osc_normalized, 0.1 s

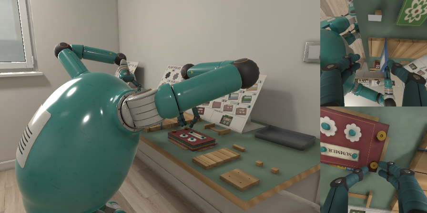R 413 -61 54, 0 1 -100, -24 97 1, 22, tips 0 -21 145, 12 18 146, -12 18 146. L 307 269 148, -3 -64 -77, 100 -4 0, 62, tips 0 40 146, 12 -39 147, -12 -39 147. Base. Camera -255 -822 378, 55 80 -24, 83 -56 0

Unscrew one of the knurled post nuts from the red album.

[-0.005, -0.001, -0.015, -0.001, 0.000, -0.012, 0.66, 0.000, -0.030, 0.011, 0.000, 0.025, 0.006, 0.000, 0.025, 0.006, 0.000, 0.000, 0.000, 0.000, 0.000, 0.000, 0.01, 0.000, 0.000, 0.000, 0.000, 0.000, 0.000, 0.000, 0.000, 0.000, 0.000, 0.000, 0.000]
